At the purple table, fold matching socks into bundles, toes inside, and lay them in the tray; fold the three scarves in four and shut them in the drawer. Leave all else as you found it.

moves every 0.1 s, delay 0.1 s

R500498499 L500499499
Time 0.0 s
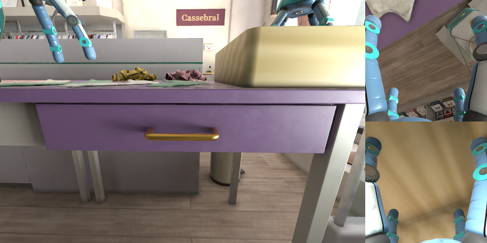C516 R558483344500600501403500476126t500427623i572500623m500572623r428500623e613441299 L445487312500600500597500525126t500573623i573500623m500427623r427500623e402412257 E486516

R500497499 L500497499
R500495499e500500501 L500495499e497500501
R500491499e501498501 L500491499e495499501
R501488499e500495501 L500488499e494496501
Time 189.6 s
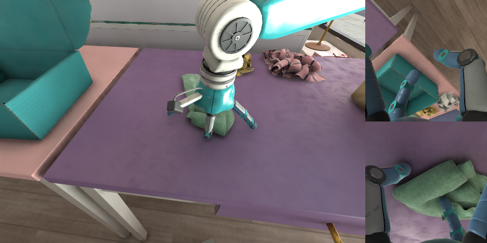C545 R514564320504599515522485596056t500466623i596500608m500535623r404500608e581490318 L421493256500600500499500400030t500522623i595500610m500479623r407500611e359454221 E482545

Rt500499500
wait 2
Rt500504501m500494500
hold
Rt500505500
Rt500506500m500494500
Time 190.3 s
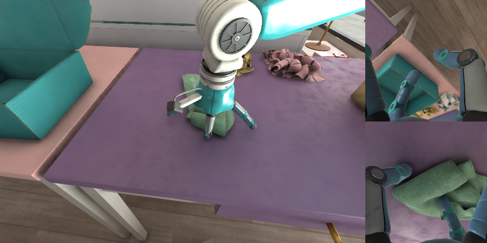C545 R514564319504599514522485596051t500468623i596500608m500532624r404500608e581490318 L421493256500600500499500400030t500522623i595500610m500479623r407500611e359454221 E482545

Rt500506500m500494500
Rt500505500m500494500
Rt500505500m500494500
Rt500506500m500493500
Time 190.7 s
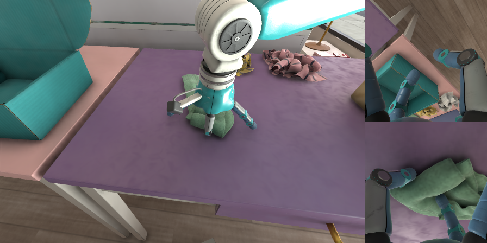C545 R514564320504599515522485596040t500475623i596500608m500528624r404500608e581490318 L421493256500600500499500400030t500522623i595500610m500479623r407500611e359454221 E482545

Rt500505500m500493499
Rt500505500m500493499
Rt500506500m500493499
Rm500493500
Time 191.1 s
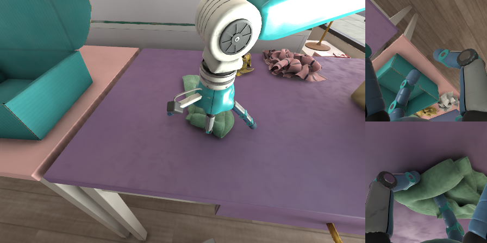C545 R514564320504599515522484596029t500481623i596500608m500523624r404500608e581490318 L421493256500600500499500400030t500522623i595500610m500479623r407500611e359454221 E482545

Rt500506500
Rt500506499m500493499
Rt500506500m500498499
Rt500506500m500499499
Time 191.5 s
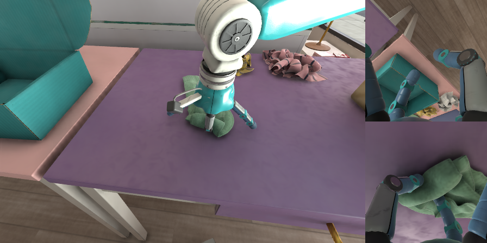C545 R514564320504599515522484596019t500487624i596500608m500519624r404500608e581490318 L421493256500600500499500400030t500522623i595500610m500479623r407500611e359454221 E482545

Rt500505500
Rt500506499
Rt500506499
Rt500506500
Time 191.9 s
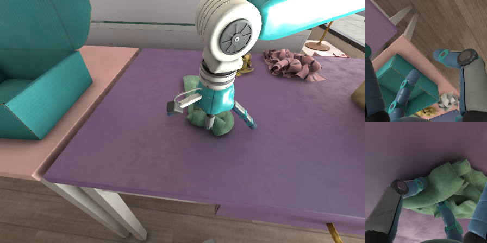C545 R514564320504599515522484596013t500493624i596500608m500520624r404500608e581490318 L421493256500600500499500400030t500522623i595500610m500479623r407500611e359454221 E482545

Rt500505500
Rt500505497m500493497
Rt500514490i497500503m500478489r504500503
Rt500521483i495500504m500468480r505500504
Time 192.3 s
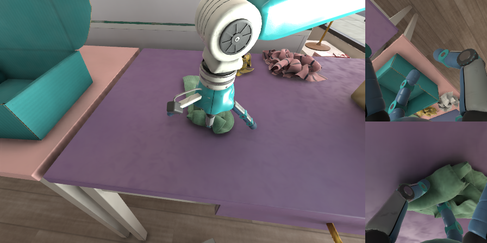C545 R514564320504599515522484596009t500498624i596500608m500520623r404500608e581490318 L421493256500600500499500400030t500522623i595500610m500479623r407500611e359454221 E482545

Rt500522482m500466477r505500504
Ri495500504r505500504
Ri495500504m500468478r505500504
Ri495500504r506500504
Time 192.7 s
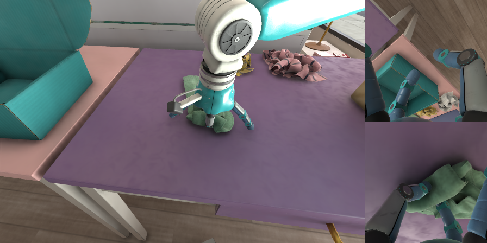C545 R514564320504599515522485596003t500500622i591500613m500516622r409500613e581490318 L421493256500600500499500400030t500522623i595500610m500479623r407500611e359454221 E482545

Ri494500504r506500504
Ri494500504r506500504
Ri494500504r506500503
Ri495500503r506500503
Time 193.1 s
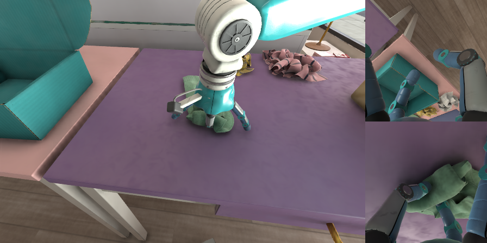C545 R514564320504599515522485596003t500500622i585500617m500516622r416500617e581490318 L421493256500600500499500400030t500522623i595500610m500479623r407500611e359454221 E482545

Rr506500503
Rr505500502
Ri499500501r504500502
Ri499500501
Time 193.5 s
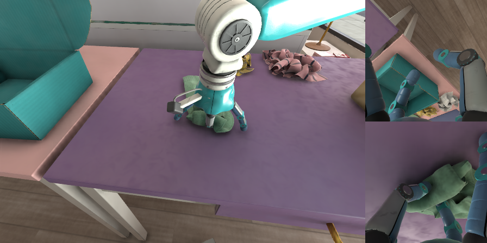C545 R514564320504599515522485596003t500500622i580500620m500516622r422500621e581490318 L421493256500600500499500400030t500522623i595500610m500479623r407500611e359454221 E482545

Ri499500500
Ri502500498
Ri502500498
Ri499500500
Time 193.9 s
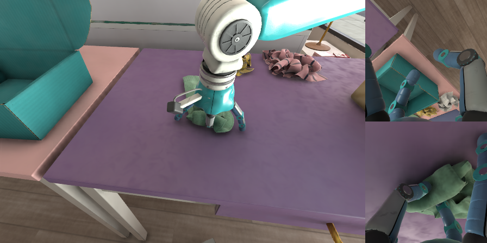C545 R514564320504599515522485596003t500500622i579500621m500516622r425500622e581490318 L421493256500600500499500400030t500522623i595500610m500479623r407500611e359454221 E482545

Ri496500502
Ri495500502
hold
hold
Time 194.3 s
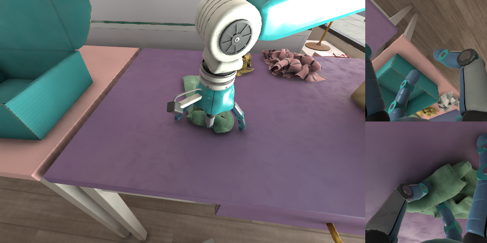C545 R514564320504599515522485596003t500500622i577500621m500516622r425500622e581490318 L421493256500600500499500400030t500522623i595500610m500479623r407500611e359454221 E482545

R500495500500499501500e501495502
R500490501
R500488501499499501500
R500488502499498501500
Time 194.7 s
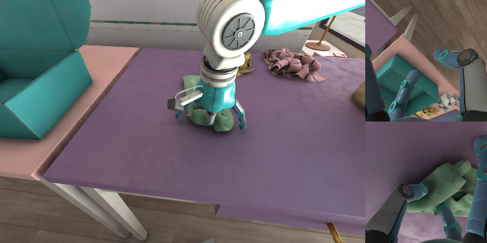C545 R514562320503599515521485597003t500500622i575500622m500516622r425500622e581488319 L421493256500600500499500400030t500522623i595500610m500479623r407500611e359454221 E482545

R500488503499498501500
R500487503499498501500
R500486505498498500500
R499486507498497500500
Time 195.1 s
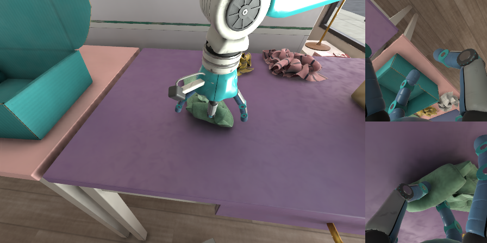C545 R514557321501599513519487597003t500500622i575500622m500516622r425500622e583485319 L421493256500600500499500400030t500522623i595500610m500479623r407500611e359454221 E482545

R499486508498497500500
R499486508497497500500
R499486508497497500500
R499486508498497501500
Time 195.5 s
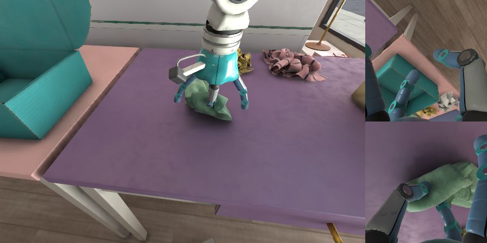C545 R513552325501600510514490599003t500500622i575500622m500516622r425500622e583481320 L421493256500600500499500400030t500522623i595500610m500479623r407500611e359454221 E482545

R499487509498497500500
R499488511498497500500
R499490512498496500500
R499492512498496500500
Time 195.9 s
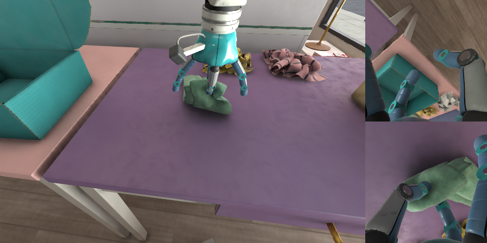C545 R513547329500600506509494599003t500500622i575500622m500516622r425500622e583478321 L421493256500600500499500400030t500522623i595500610m500479623r407500611e359454221 E482545

R499492512498496500500
R499491513498496500500e496492502
R498491513498496500500
R498491513498496500500
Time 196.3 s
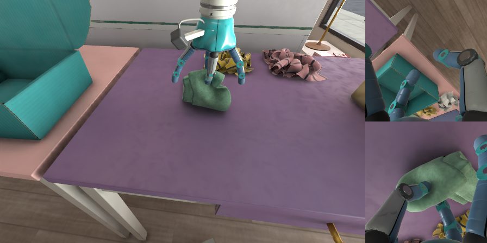C545 R512544335500600503503497600003t500500622i575500622m500516622r425500622e582475321 L421493256500600500499500400030t500522623i595500610m500479623r407500611e359454221 E482545

R499492513498496500500
R499492513499496500500
R498496513499496500500
R498500514498496500500
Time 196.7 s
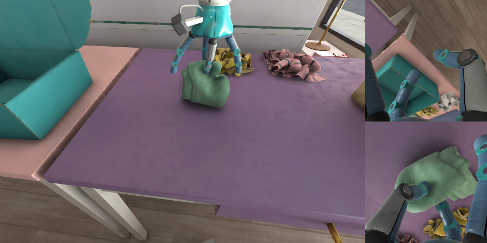C545 R512541341500600500497500600003t500500622i575500622m500516622r425500622e580473322 L421493256500600500499500400030t500522623i595500610m500479623r407500611e359454221 E482545

R499502514497496500500
R499503514498496500500
R498503514498496500500
R498502514498496500500
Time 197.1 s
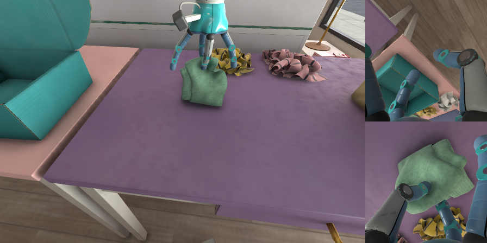C545 R511542347500600496491504600002t500500622i575500622m500515622r425500622e577474322 L421493256500600500499500400030t500522623i595500610m500479623r407500611e359454221 E482545

R498503514498496500500
R498503514498496500500
R498504513498496500500
R498505513498496500500
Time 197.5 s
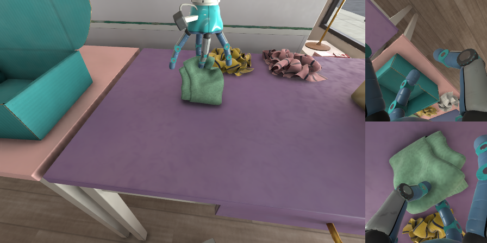C545 R510544354501600493485507599002t500500622i575500622m500515621r425500622e571476323 L421493256500600500499500400030t500522623i595500610m500479623r407500611e359454221 E482545

R498507512498496500500
R498508511499496500500
R499508510499497500500
R499509510499497500500
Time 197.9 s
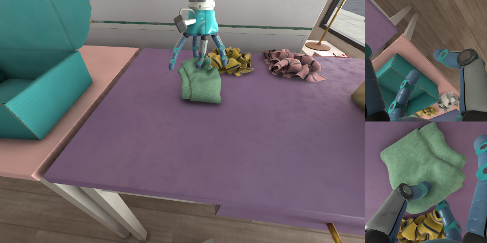C545 R509547359502599490479510597002t500500622i575500622m500515621r425500622e565478322 L421493256500600500499500400030t500522623i595500610m500479623r407500611e359454221 E482545

R498509511500496500500
R498509511500496500500
R499510509500497500500
R499512506500497500500
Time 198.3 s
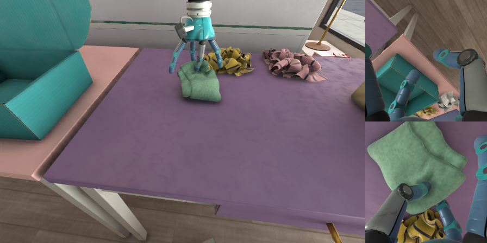C545 R508552364502599488474512596002t500500622i575500622m500515621r425500622e558481321 L421493256500600500499500400030t500522623i595500610m500479623r407500611e359454221 E482545

R499513505500497500500
R499512504500498500500
R500507502
hold
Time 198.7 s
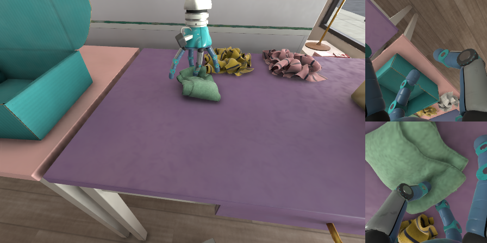C545 R508558367503599488470512595002t500500622i575500622m500515621r425500622e550484319 L421493256500600500499500400030t500522623i595500610m500479623r407500611e359454221 E482545

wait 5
R500498499
hold
R500500499
R500503499
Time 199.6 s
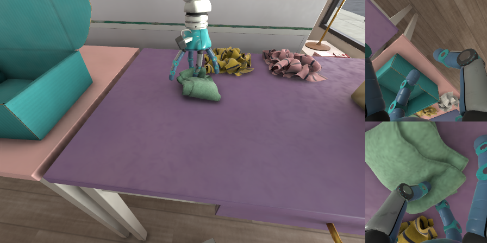C545 R508559367503599488470512595002t500500622i575500622m500515621r425500622e550485319 L421493256500600500499500400030t500522623i595500610m500479623r407500611e359454221 E482545

R500505499
R500504499
R500502499
hold
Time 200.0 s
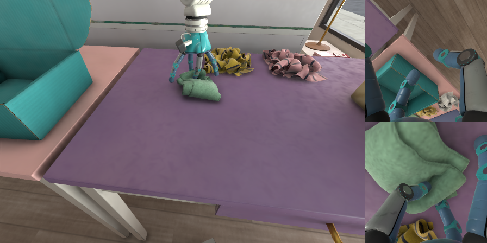C545 R508561367503599488470512595002t500500622i575500622m500515622r425500622e548486318 L421493256500600500499500400030t500522623i595500610m500479623r407500611e359454221 E482545

hold
R500498501501500500500
R500498502502500501500t500516487i503500499m500474483r497500499
R499498502502499501500t500498496i512500494m500489494r490500495
R500498502502500501500t500484501i519500488m500505501r483500490
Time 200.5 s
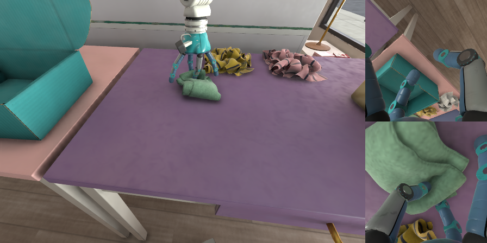C545 R508561367502599489470511595002t500500622i576500621m500515622r424500622e549486318 L421493256500600500499500400030t500522623i595500610m500479623r407500611e359454221 E482545

R499497503503500500500t500481501i514500491m500510502r485500490
R499498503503500500500t500478501i511500492m500513503r489500492
R498498504503500501500t500487501m500508502r493500494
R498498506503500501500t500495500m500503500
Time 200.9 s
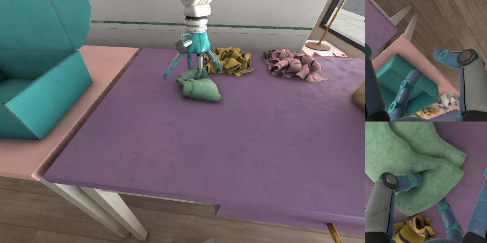C545 R507561369502600493469507595028t500480623i593500611m500522623r408500612e549485318 L421493256500600500499500400030t500522623i595500610m500479623r407500611e359454221 E482545

R498498508503500501500i501500499
R497499508503500501500t500501500
R497499507503500501500
R498498507503500501500i501500499
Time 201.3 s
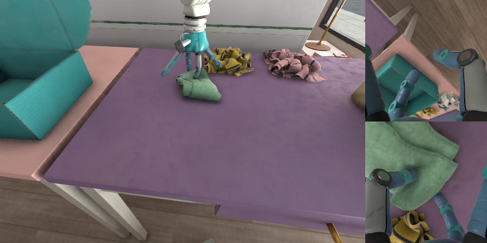C545 R506561373500600497469503595036t500475623i596500609m500524623r404500608e547485318 L421493256500600500499500400030t500522623i595500610m500479623r407500611e359454221 E482545

R498498507503500501500
R498498507503500500500
R498492505503500500500
R499485502503501501500
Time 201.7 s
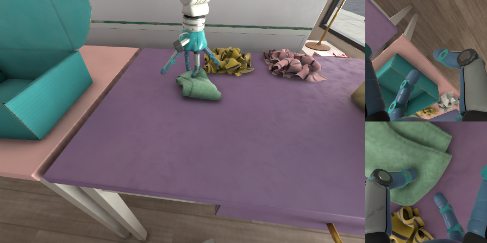C545 R505560376500600502469498595036t500475623i595500610m500524623r404500608e542485316 L421493256500600500499500400030t500522623i595500610m500479623r407500611e359454221 E482545

R501480500503502501500
R502478497503502501500e527485510
R502477493503503501500
R505479488503505500500
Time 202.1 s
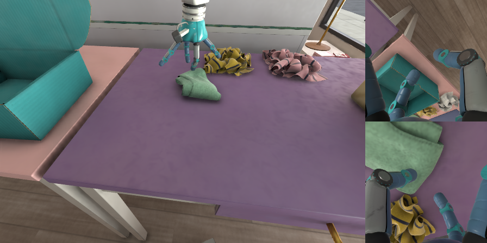C545 R505553377498600507471493596036t500475623i595500610m500524623r404500608e552481320 L421493256500600500499500400030t500522623i595500610m500479623r407500611e359454221 E482545

R509482478503507500500
R513484468502509501500
R514485462502511501500
R514485460503512500500
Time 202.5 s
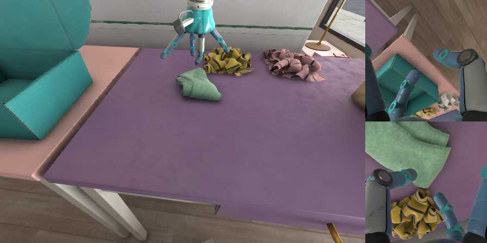C545 R508545368498599512481488598036t500475623i595500610m500524623r404500608e568475323 L421493256500600500499500400030t500522623i595500610m500479623r407500611e359454221 E482545

R514485459503512500500e530487498
R514485460503511500500e527487497
R510489474502507500500e515491498
R504495490500503500500e505498499
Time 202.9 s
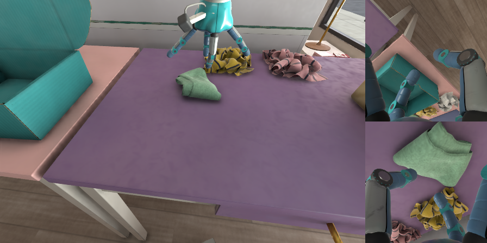C545 R515539351500599517499483598036t500475623i595500610m500524623r404500608e582469322 L421493256500600500499500400030t500522623i595500610m500479623r407500611e359454221 E482545

Re500500500
hold
Rt500497500m500503500
R498503500500499500500t500488500m500512500
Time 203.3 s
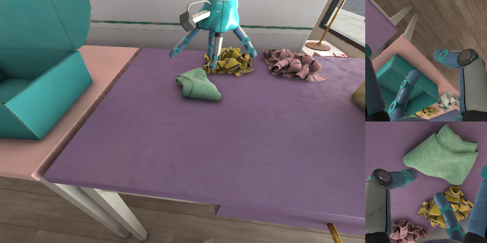C545 R516538349500598517502483598036t500475623i595500610m500524623r404500608e584469322 L421493256500600500499500400030t500522623i595500610m500479623r407500611e359454221 E482545

R496508502500498500500t500481500m500520500
R495511504499497500500t500482500m500519500
R495511504499497500500m500513500
R495510503500497501500
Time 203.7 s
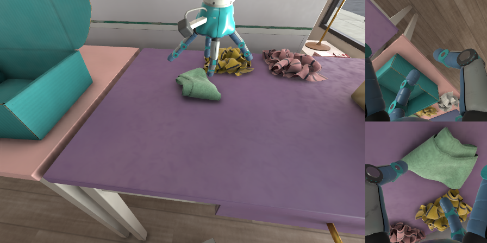C545 R514541350500599517499483599068t500459623i595500610m500540623r404500608e582471322 L421493256500600500499500400030t500522623i595500610m500479623r407500611e359454221 E482545

R496510503500497501500t500498500
R495510503500497500500
R495510504500497500500
R496510504500498500500
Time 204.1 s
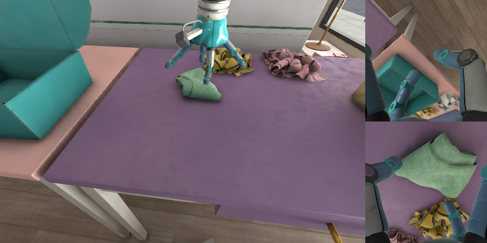C545 R512546351499599516494484599079t500454623i595500610m500546623r404500608e579474322 L421493256500600500499500400030t500522623i595500610m500479623r407500611e359454221 E482545

R496510503499498500500
R497509502
R499508500
R500507500
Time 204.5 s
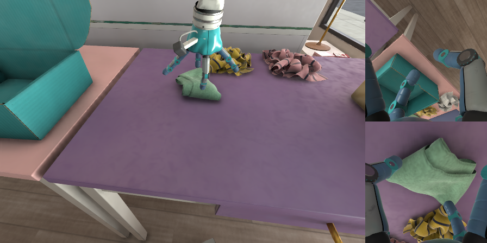C545 R510551353499599515492485599080t500454623i595500610m500546623r404500608e576477322 L421493256500600500499500400030t500522623i595500610m500479623r407500611e359454221 E482545

R500507501
R500508501
R499508500
R499507500
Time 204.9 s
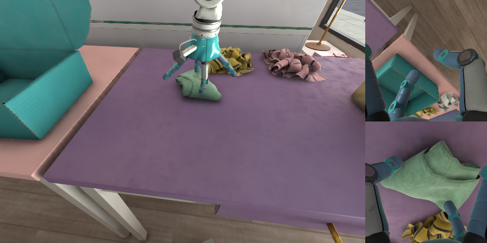C545 R510555354499599515492485599080t500454623i595500610m500546623r404500608e575479322 L421493256500600500499500400030t500522623i595500610m500479623r407500611e359454221 E482545

R500507500
R500506500
R500505500
R500505500
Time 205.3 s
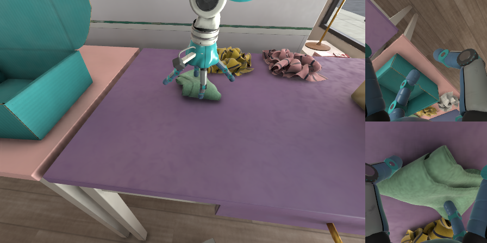C545 R510559354499599515492485599080t500454623i595500610m500546623r404500608e574482321 L421493256500600500499500400030t500522623i595500610m500479623r407500611e359454221 E482545

R500505499
R500504499
R500504499
R500504499
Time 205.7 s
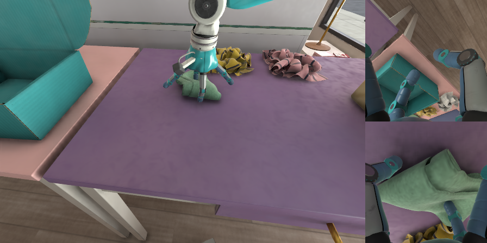C545 R510562354499599515492485599080t500454623i595500610m500546623r404500608e573483321 L421493256500600500499500400030t500522623i595500610m500479623r407500611e359454221 E482545

R500504500
R501502500
hold
hold
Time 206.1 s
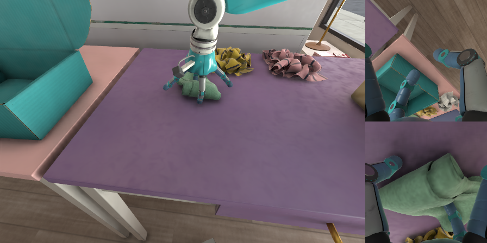C545 R509564354499599515492485598079t500454623i595500610m500546623r404500608e573484321 L421493256500600500499500400030t500522623i595500610m500479623r407500611e359454221 E482545

Rt500503500m500498500
Rt500511500m500489500
Rt500512500m500488500
Rt500512500m500488500
Rt500512500m500488500
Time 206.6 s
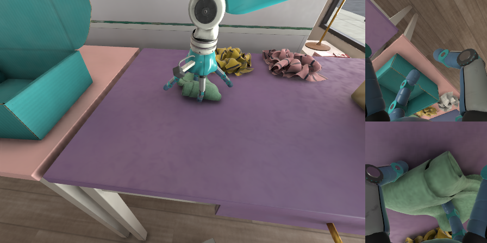C545 R510564354499599515492485598063t500464623i595500610m500540623r404500608e573484321 L421493256500600500499500400030t500522623i595500610m500479623r407500611e359454221 E482545

Rt500512500m500488500
R500500499t500512500m500488500
Rt500513500m500487500
Rt500512500
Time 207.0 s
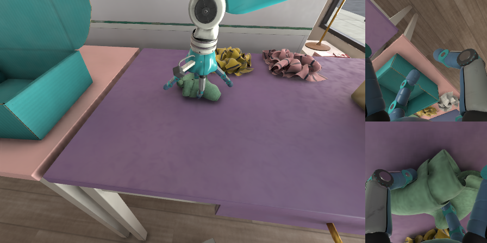C545 R509564354499599516492484598041t500477624i595500610m500531624r404500608e573484321 L421493256500600500499500400030t500522623i595500610m500479623r407500611e359454221 E482545

Rt500509496i500500499m500485495r502500502
Rt500517490i498500502m500470486r504500504
Rt500523484i496500504m500461476r505500504
Rt500519488i495500504m500469481r505500504
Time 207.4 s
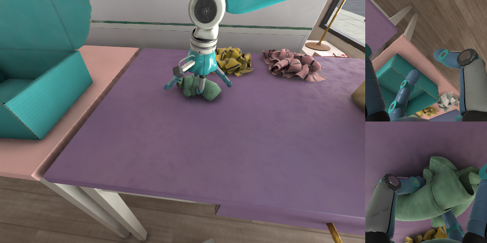C545 R509564354499599516492484598012t500491619i593500612m500516620r405500610e573484321 L421493256500600500499500400030t500522623i595500610m500479623r407500611e359454221 E482545

Rt500515490i494500504m500476484r505500504
Ri495500504m500476485r505500504
Ri495500503r506500504
Ri495500503r506500504
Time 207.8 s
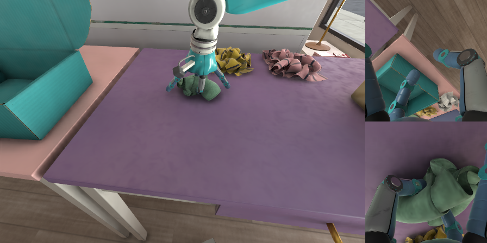C545 R510564354499599515492485598009t500493619i587500616m500515619r411500615e573484321 L421493256500600500499500400030t500522623i595500610m500479623r407500611e359454221 E482545

Ri497500502m500475484r505500503
Ri496500502r506500503
Rt500515490i496500502r505500503
Ri497500501r505500502
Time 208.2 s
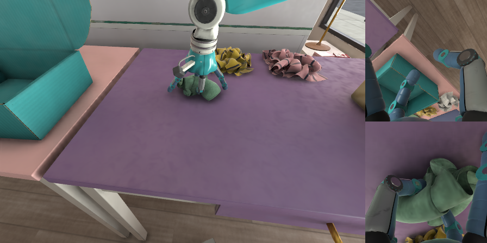C545 R509564354499599515492485598009t500493619i582500619m500515619r418500619e573484321 L421493256500600500499500400030t500522623i595500610m500479623r407500611e359454221 E482545

Ri497500501r504500502
Ri497500501
R500501499i496500502r503500501
hold
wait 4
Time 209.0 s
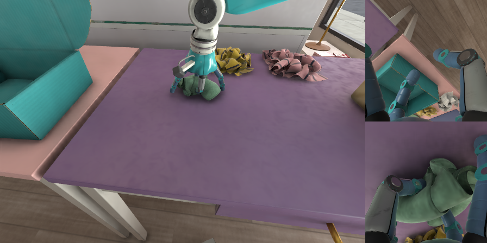C545 R509564354499599515492485598009t500493619i575500622m500515619r425500622e573484321 L421493256500600500499500400030t500522623i595500610m500479623r407500611e359454221 E482545

hold
hold
hold
hold
R500501499
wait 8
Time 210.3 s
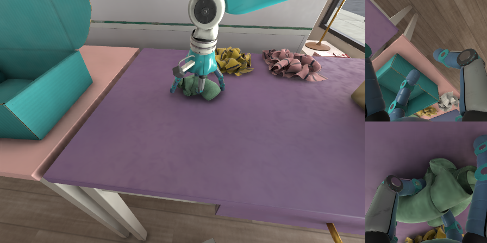C545 R509564354499599515492485598009t500492619i575500622m500514619r425500622e573485321 L421493256500600500499500400030t500522623i595500610m500479623r407500611e359454221 E482545

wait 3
R500501500
hold
R500501499
hold
Rt500516489
hold
hold
R500498500
R500494500
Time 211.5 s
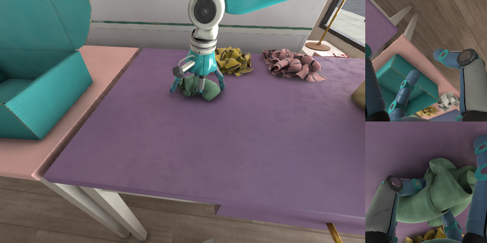C545 R509564355499599515492485598009t500492619i575500622m500514619r425500622e573485321 L421493256500600500499500400030t500522623i595500610m500479623r407500611e359454221 E482545

R500491500
R500490500e501492502
R500489500
R500489500
